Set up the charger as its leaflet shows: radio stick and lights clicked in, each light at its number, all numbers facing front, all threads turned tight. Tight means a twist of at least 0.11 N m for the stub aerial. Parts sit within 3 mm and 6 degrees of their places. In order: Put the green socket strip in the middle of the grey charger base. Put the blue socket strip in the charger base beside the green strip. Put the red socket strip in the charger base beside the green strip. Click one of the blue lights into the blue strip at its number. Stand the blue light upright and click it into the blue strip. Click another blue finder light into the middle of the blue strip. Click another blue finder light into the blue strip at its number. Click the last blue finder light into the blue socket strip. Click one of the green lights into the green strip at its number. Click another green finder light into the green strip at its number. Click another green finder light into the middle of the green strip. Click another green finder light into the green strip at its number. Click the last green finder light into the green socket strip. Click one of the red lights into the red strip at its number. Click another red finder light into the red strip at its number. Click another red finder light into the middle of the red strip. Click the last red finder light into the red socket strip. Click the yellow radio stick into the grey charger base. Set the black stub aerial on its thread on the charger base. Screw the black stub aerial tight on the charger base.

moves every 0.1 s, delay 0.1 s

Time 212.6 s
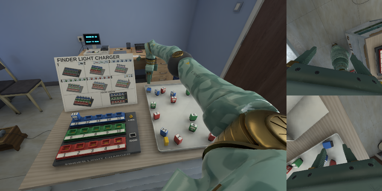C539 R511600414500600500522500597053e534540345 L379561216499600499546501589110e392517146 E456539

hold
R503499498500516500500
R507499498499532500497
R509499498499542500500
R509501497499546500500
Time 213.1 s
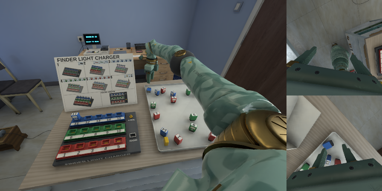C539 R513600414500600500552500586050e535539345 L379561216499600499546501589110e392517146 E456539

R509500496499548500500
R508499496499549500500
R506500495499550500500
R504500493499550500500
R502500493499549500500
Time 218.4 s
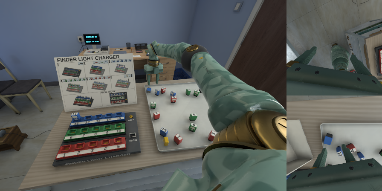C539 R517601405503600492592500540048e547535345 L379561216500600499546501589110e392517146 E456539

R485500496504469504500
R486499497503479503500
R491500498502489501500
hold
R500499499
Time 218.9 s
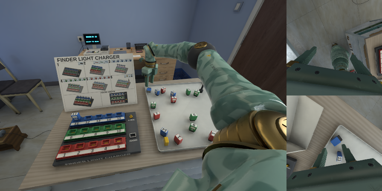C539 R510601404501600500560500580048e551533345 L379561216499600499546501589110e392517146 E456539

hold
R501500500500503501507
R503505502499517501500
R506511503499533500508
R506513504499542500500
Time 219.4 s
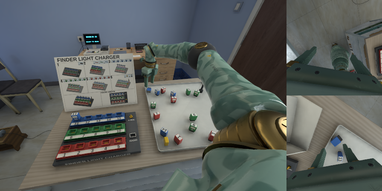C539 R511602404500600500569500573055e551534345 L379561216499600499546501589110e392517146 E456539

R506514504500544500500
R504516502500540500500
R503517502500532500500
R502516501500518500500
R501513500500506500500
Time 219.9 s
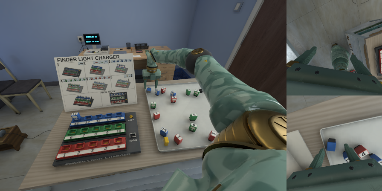C539 R513610406500600500600500508063e550539345 L379561216499600499546501589110e392517146 E456539

R500506500
R500502499500500500472
hold
R502501500
hold
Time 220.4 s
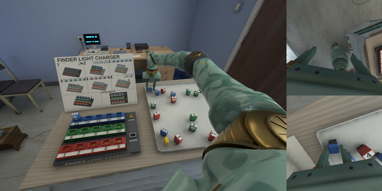C539 R513614406500600500600500502035e549541345 L379561216499600499546501589110e392517146 E456539

hold
R500501500
R500503500
R500504500
R500504499500500500465
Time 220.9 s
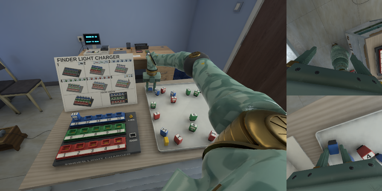C539 R513615406500600500600500502035e549541345 L379561216499600499546501589110e392517146 E456539

R500502499
hold
hold
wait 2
R500483500
R501464498500499500500
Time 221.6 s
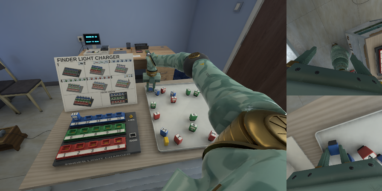C539 R513615406500600500600500502029e549542345 L379561216499600499546501589110e392517146 E456539

R505453492500493500500
R510454484500485500500
R518469472500473500500
R524487462499462500500
R526499458499457500500
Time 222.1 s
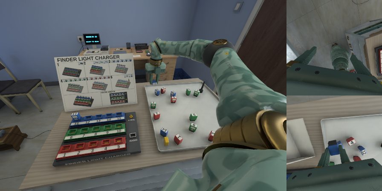C539 R519595397500600501595500532029e563531342 L379561216500600499546501589110e392517146 E456539

R526505458499457500500
R523516462499460499500
R520527468500465499500
R512532480500479500500
R505529493
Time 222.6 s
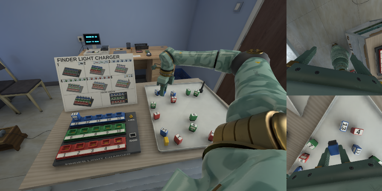C539 R530603378500600500551499586029e585536333 L379561216500600499546501589110e392517146 E456539

R501517499499499500500
R500505500
hold
hold
hold
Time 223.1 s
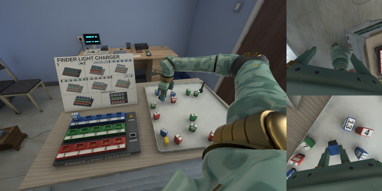C539 R531609377500600499549500587029e586538333 L379561216499600499546501589110e392517146 E456539

hold
R500504500
R500508500
R500510500
R500510500
R500509500
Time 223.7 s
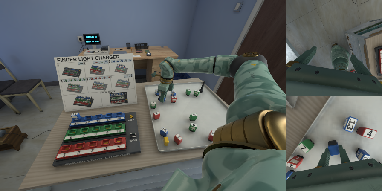C539 R531612377500600499549501587029e585538333 L379561216499600499546501589110e392517146 E456539

R500508500
R500505500
hold
hold
R500501499
R500500499500500500518
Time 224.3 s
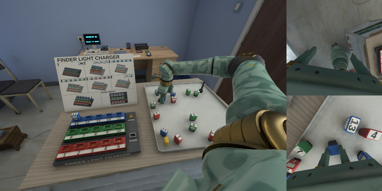C539 R531615378500600499549501587029e585539334 L379561216499600499546501589110e392517146 E456539

hold
hold
hold
R500499500501500501500
R500498500505500508500
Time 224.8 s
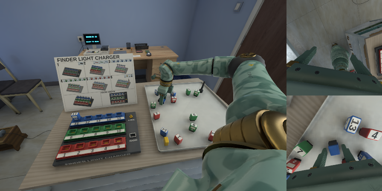C539 R531616377500600499549500587047e585539334 L379561216499600499546501589110e392517146 E456539

R501497500508500515500
R502497499510500518500
R502497499510501519500
R501498499510501519500
R501499500510500518500
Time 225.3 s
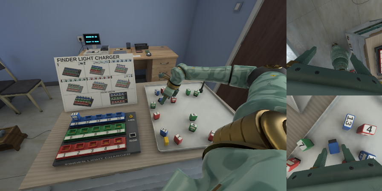C539 R531614377472595515549500587047e598544324 L379561216499600499546501589110e392517146 E456539

R501500500510500518500
R501500499510500519500
R501501499511501519500e516510476
R501502500510501517460e512506481
R504505499505501510460
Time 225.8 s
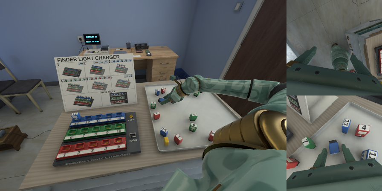C539 R530614377443575533549499587047e609550310 L379561216500600499546501589110e392517146 E456539

R505507498500501504460
R503510498498500502490
R503510498497500501490
R503510498497501501490
hold
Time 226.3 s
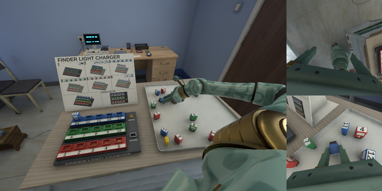C539 R531613378439571535548498588029e611551307 L379561216500600499546501589110e392517146 E456539

hold
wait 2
R503489498
R503468496
R500451493
R498452487498500497500
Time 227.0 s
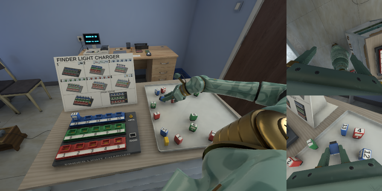C539 R531606376438571535549500587029e612550304 L379561216499600499546501589110e392517145 E456539

R500478482489503483500e494487512
R504505481480506468500e479481535
R506515482475508461500e466482551
R507514482473509460500
R507511481472510460500
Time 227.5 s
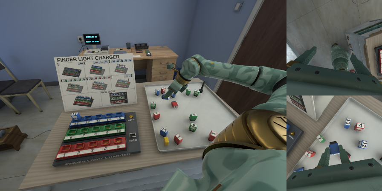C539 R533598368472594518556501583029e606543314 L379561216499600499546501589110e392517146 E456539

R507510479470510461500
R506508479469509463500
R504506479469508466500e437498535
R501505481475507473500
R500503484483505481500
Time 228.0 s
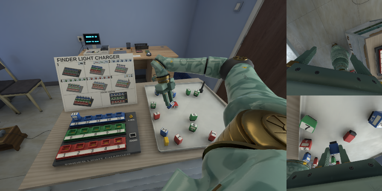C539 R537603357535586464570501571029e577542338 L379561216499600499546501589110e392517146 E456539

R500502490491503490500
hold
R500500499
hold
hold
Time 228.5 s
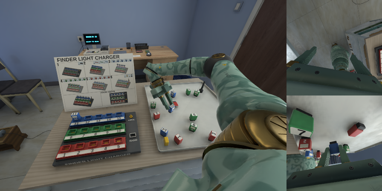C539 R536605353547572449574499567029e567542342 L379561216499600499546501589110e392517146 E456539

hold
R501504500
R501508500
R500510500
R500510500500499500500
R501510499
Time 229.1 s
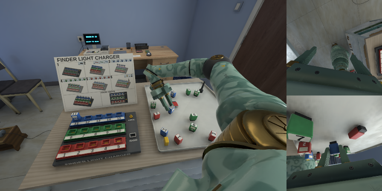C539 R537607353547572449574499567029e567543342 L379561216499600499546501589110e392517146 E456539

R501509499
R500505500
hold
R501505500
hold
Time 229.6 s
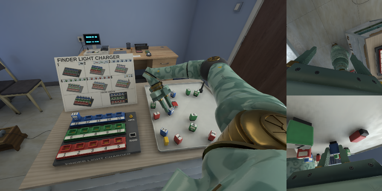C539 R536610354549571449573499568029e565544343 L379561216499600499546501589110e392517146 E456539

hold
R501503500
R501501500500500502518
hold
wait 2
R500497500501500500500
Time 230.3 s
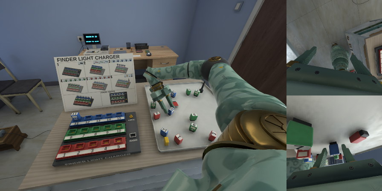C539 R537610353548571449573500568047e566544342 L379561216499600499546501589110e392517146 E456539

R500486500503500502500
R500476500506500506505
R500479500515500515500
R500488500524500523504
R502493498528500526500
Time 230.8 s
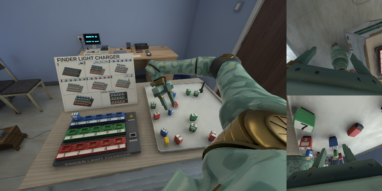C539 R536603353539582459573500568052e576542339 L379561216500600499546501589110e392517146 E456539

R503494497527500525500
R504496494520501520500
R505498492513501514500
R503500495506500507500
hold
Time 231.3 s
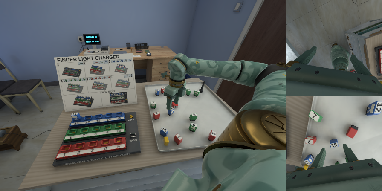C539 R538600351502600498573499568056e602542320 L379561216499600499546501589110e392517146 E456539

R500500500500500500500
hold
R501501500
R500509501500502500500
R499517503500503500500
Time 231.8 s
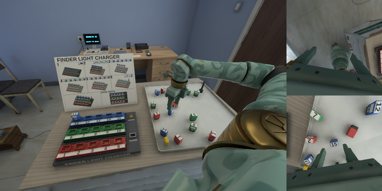C539 R538600351501600500573500568056e603542318 L379561216499600499546501589110e392517146 E456539

R499522502
R499523501
R500517500
R500508500500500501460
R500502499500500501460
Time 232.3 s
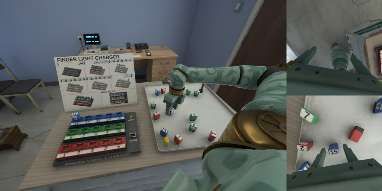C539 R538611352501600500575500566056e602542320 L379561216499600499546501589110e392517146 E456539

R501500499500500500460
R501500500500500500490
R500500500500500500490
R500499500500500500490
hold
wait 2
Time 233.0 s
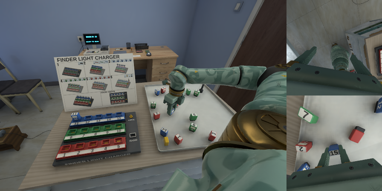C539 R538612352500600500575500566029e602542320 L379561216499600499546501589110e392517146 E456539

hold
R499482499
R495464499500501500500
R479461496500505500500
R460469494500509499500
R448480493500512499500
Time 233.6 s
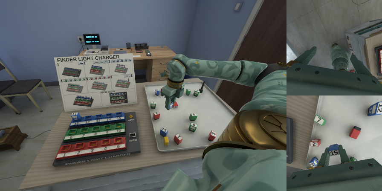C539 R531599351500600500578500562029e600542322 L379561216499600499546501589110e392517146 E456539

R442489492499514500500e456497534
R442494492499515501500e450495531
R443494492500516500500
R441494491500516500500
R441495491500516501500
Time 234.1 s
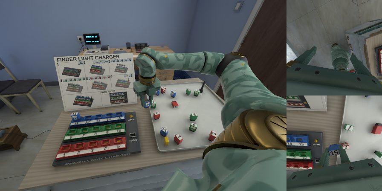C539 R500593347501600500592499538029e575539339 L379561216499600499546501589110e392517146 E456539

R443495492501515501500
R445495492501513501500
R454496494500509501500
R466497495500506501500
R483498498
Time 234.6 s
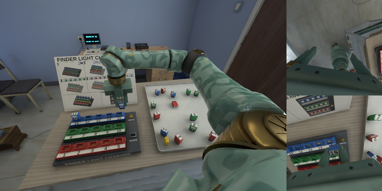C539 R472591343501600500599499516029e546539345 L379561216499600499546501589110e392517146 E456539

R495499500
hold
hold
R499509501
R498519502
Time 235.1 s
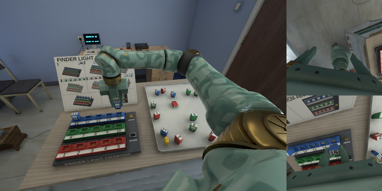C539 R469591343500600500599500514029e542539345 L379561216499600499546501589110e392517146 E456539

R499523501
R500520500
R501515500
R501511500
R500509500
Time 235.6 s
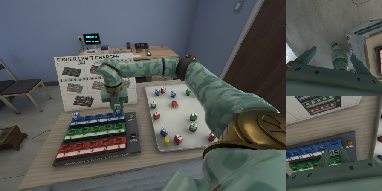C539 R469601343500600500599500515029e541544345 L379561216499600499546501589110e392517146 E456539

R500511500
R501510500
hold
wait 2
R500501500
R500497500
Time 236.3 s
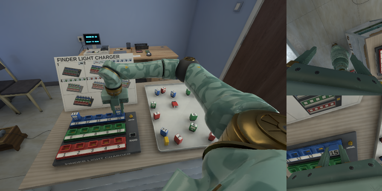C539 R468603344500600500599500515029e541546346 L379561216499600499546501589110e392517146 E456539

R501496500
hold
hold
R500499500
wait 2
R500501500
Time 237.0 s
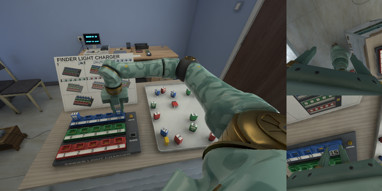C539 R469602343500600500599500515029e541545345 L379561216499600499546501589110e392517146 E456539

R500502500500500500510
hold
hold
R501500500
R501497500
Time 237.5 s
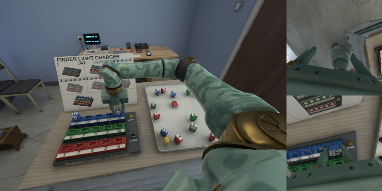C539 R469603343500600500599500515039e541545345 L379561216499600499546501589110e392517146 E456539

R501481500
R501462500500501500503
R507451505500508500500
R515452513500516500504
R527473526500522500500
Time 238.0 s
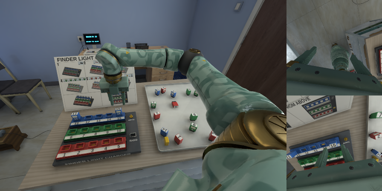C539 R471586345500600500600500506046e543539346 L379561216499600499546501589110e392517146 E456539

R538497536499524500503
R543511541499525500500
R544515541500527499504
R543517539500527499500
R543517540500527500503
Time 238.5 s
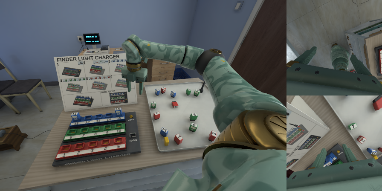C539 R492587365500600499592500460053e559538344 L379561216499600499546501589110e392517145 E456539

R542517541500526500500
R543517541501526499500
R542517540501525499500
R540516539501522500500
R534513533500516500500
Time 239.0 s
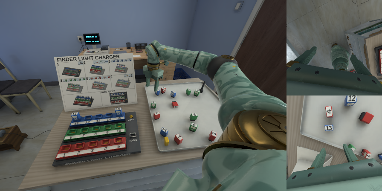C539 R515597387500600499562499422056e570543341 L379561216499600499546501589110e392517146 E456539

R525509524500510500500
R513505513501505500500
hold
hold
hold
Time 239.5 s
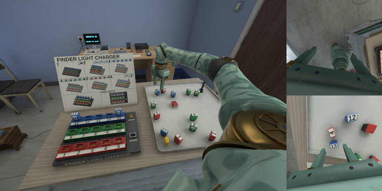C539 R524600395500600499551500414056e571544340 L379561216499600499546501589110e392517146 E456539

R499509500
R498518500
R498524500500501500500
R499524500
R500517499
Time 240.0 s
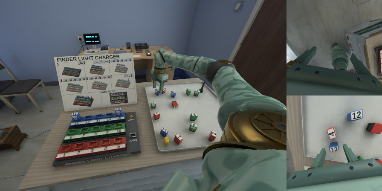C539 R523608395500600499550499414056e571547340 L379561216499600499546501589110e392517146 E456539

R500507499500500500460
R500501500501500500460
R500500500501500500460
R500500500500500500490
R500500500500500500490
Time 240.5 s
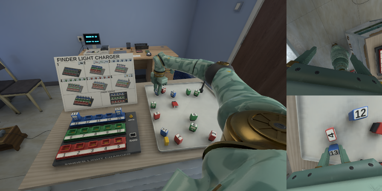C539 R523612395500600500550500414029e570548341 L379561216499600499546501589110e392517146 E456539

R500500500500499500490
hold
hold
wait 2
R500481500
R498462498
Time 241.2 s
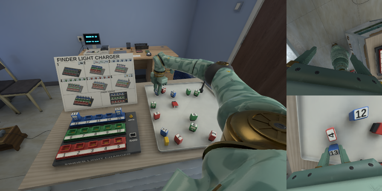C539 R523612395500600500551500414029e570548341 L379561216499600499546501589110e392517146 E456539

R486458488500496500500e499482501
R472465478499491500500
R460479471499486500500
R453491466500481500500
R450496464500478500500
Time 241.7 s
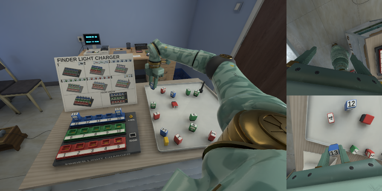C539 R512595388500600500561500421029e568542342 L379561216499600499546501589110e392517146 E456539

R451497464500477500500
R450497463500476500500
R450497464499475500500
R451497464499475500500
R450497464500475501500
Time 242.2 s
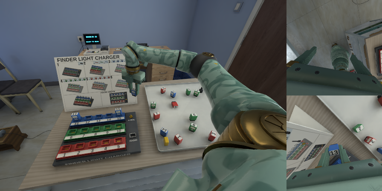C539 R484593369501600500589499455029e553541345 L379561216499600499546501589110e392517146 E456539

R451497464500476501500
R450497464500476500500
R450497464500478500500
R453497466500481501500
R461498472500485501500
